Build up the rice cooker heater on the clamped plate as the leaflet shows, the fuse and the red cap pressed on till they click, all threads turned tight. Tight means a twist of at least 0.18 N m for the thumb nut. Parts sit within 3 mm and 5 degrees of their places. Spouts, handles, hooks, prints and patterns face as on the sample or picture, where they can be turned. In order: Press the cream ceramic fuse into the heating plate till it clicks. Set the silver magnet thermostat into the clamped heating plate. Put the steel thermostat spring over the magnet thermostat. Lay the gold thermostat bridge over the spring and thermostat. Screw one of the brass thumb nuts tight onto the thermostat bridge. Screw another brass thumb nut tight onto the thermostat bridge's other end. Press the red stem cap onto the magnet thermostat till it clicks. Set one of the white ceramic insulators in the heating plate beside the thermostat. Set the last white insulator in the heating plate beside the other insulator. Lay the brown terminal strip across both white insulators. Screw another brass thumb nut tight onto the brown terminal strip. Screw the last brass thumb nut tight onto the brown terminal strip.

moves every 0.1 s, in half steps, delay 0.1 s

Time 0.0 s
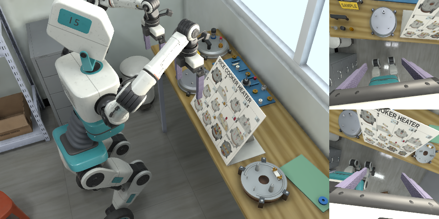C546 R512743504500600499552499415128e461711462 L477762584500600500552500414128e414710622

hold
R500496500 L500496500
R500488500e500488500 L500488500e500488500
R500478500e500476498 L500478500e500476500
R500468500e500466498 L500468500e500464500
R500458500e500460500 L500460500e500460500
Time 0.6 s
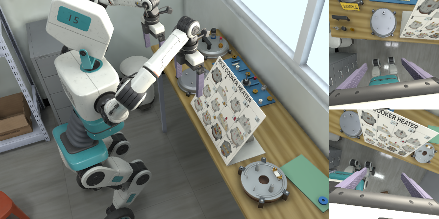C546 R512738504500600499552499415128e461706462 L477758584500600500552500414128e414705621

R500450500e500456504 L500450500e500458498
R500452500e500456504 L500450500e502460498
R500454500e500458504 L500454500e500460498
R500460500e500460500 L500462500e500460500
R500462500e500460500 L500462500e500460500
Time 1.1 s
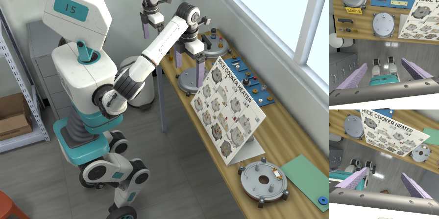C546 R512725504500600499552499415128e461695463 L477745584500600500551500414128e414694621

R500460500e500460500 L500460500e500460500
R500460500e500460500 L500460500e500460500
R500460500e500460500 L500460500e500460500
R500460500e500460500 L500460500e500460500
R500462500e500460498 L500462500e500460500
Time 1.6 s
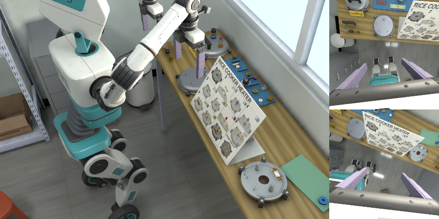C546 R512714504500600499552499415128e461683463 L477734584500600500552500414128e414683621

R500462500e500460498 L500462500e500460500
R500462500e500460498 L500462500e500460502
R500460500e500460500 L500460500e500460500
R500460500e500460500 L500460500e500460500
R500460500e500460500 L500458500e500460500
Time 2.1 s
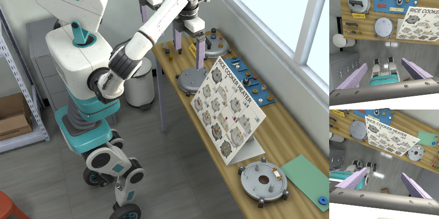C546 R512703504500600499552499415128e461672463 L477723584500600500552500414128e414671621

R500460500e500460500 L500460500e500460500
R500464500e500462498 L500464500e500460502
R500470500e499464494 L500472500e500460504
R500480500e499474494 L500480500e500470504
hold
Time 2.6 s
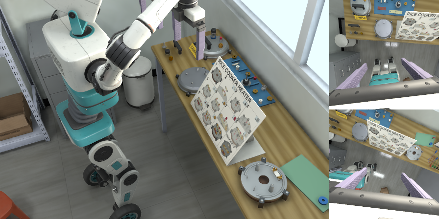C546 R512695504500600499552499415128e461663462 L477714584500600500552500414128e414661622

hold
hold
hold
hold
hold
B500500496
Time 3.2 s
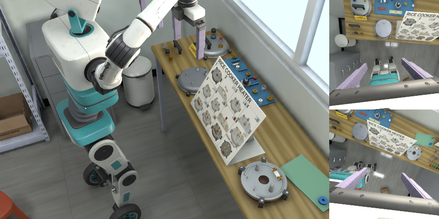C546 R512695504500600499552499415128e461663462 L477714584500600500552500414128e414661622

B501500488
B502500479
R502500498 B502500471
L502500498 B502500463
R500500498 B503500455
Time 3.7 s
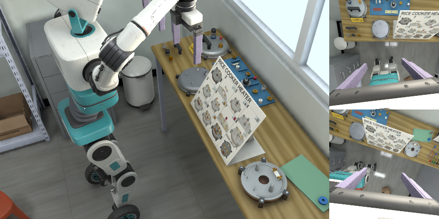C546 R509695494500600499544499410128e454663457 L481714577500600500544500410128e421661620

B504500448
R500500498 B504500442
B504500437
B504499432
B505499427
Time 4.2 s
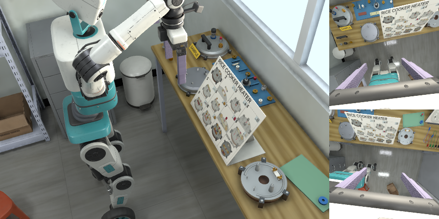C546 R496695470500600499523499403128e434663446 L488714557500600500522500403128e439661612

R499500498 L499500498 B505500423
B505500421
B505500420
B506499419
B506499419
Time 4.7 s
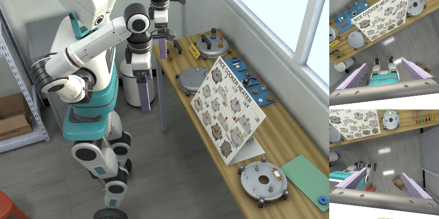C546 R471695443500600499493499400128e405663439 L489714529500600500492500400128e459661596

B505500420
B505500422
B505500424
B505500428
B505500433
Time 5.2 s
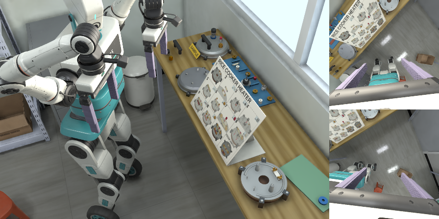C546 R440695426499600500464499407128e376663441 L482714502500600500463500407128e474661575

B504499438
B503499444
R500500500 B503500451
B503500458
R504498501 B503500466
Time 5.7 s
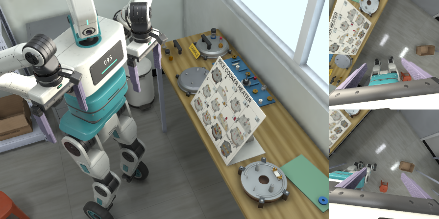C546 R416695420499600500446499416128e356663447 L473714486500600500445500416128e480661559

L502500501 B502500474
R502500501 B501500482
L501500503 B500500491
B503500498
R502500501 B511500501
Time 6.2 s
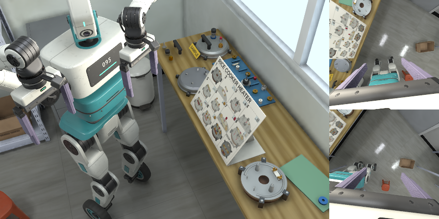C546 R410695419499600500441499419128e352663449 L470714481500600500440500420128e481661554

B522500503
B534500504
B545500504
B553500505
B559501506
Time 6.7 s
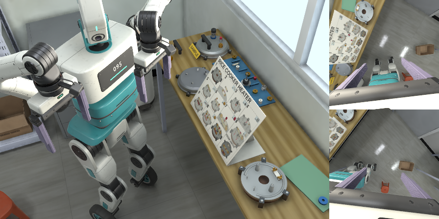C546 R428695407499600500442499419128e369663437 L487714471500600500442500419128e497661544

B563501507
B564500507
B564500507
B562500506
B557500506
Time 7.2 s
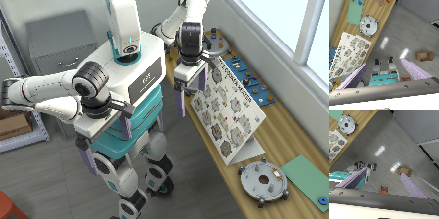C546 R460695387499600500444499417128e400663416 L518714452500600500444500417128e525661526

B549500505
L497498501 B541501504
B531501503
B520500502
hold
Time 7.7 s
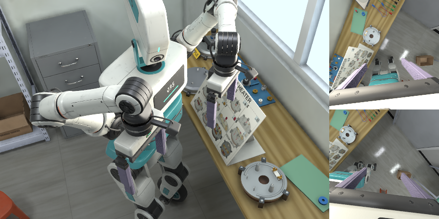C546 R479695376499600500445499416128e419663404 L536714442500600500445500417128e542661515

hold
hold
hold
hold
hold
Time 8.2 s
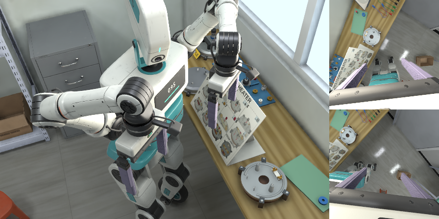C546 R479695376499600500445499416128e419663404 L536714442500600500445500417128e542661515

hold
hold
hold
L513508507500498500460
L524516515500496500460
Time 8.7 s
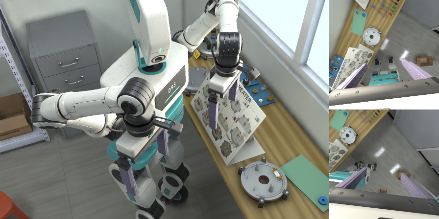C546 R479695376499600500445499416128e419663404 L536715442500600500445500416128e543661516

L547528530500494500460
L565540543500492500500
L572546554500488500460e545508559
L574548561500488500460e539508563
L571548564500488500460e538512567
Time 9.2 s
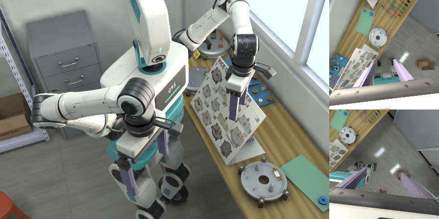C546 R479695376499600500445499416128e419663404 L553725454500600500453500412049e554663529

L567550567500488500468e538516567
L565548572500488500500e533518569
L562548575502488501500
L557546578503488499500
L554546581501488498500
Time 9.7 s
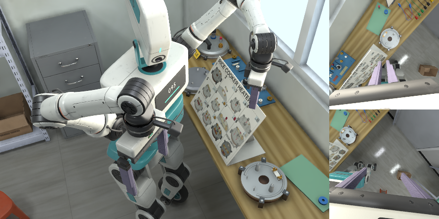C546 R479695376499600500445499416128e419663404 L571739474500600500463500407017e563669549

L549546583500488500500e526542582
L545546586500488500500e526550582
L542544590503488499500e523560583
L540544591503488499500
L535544591502490501500e504564582
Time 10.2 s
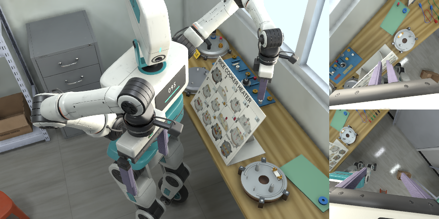C546 R479695376499600500445499416128e419663403 L583751498500600500474500403017e569684572

L530542594500490500500e497572584
L527540597501488498500
L524540598503488499500
L522540597502488501500
L520540599502488501500
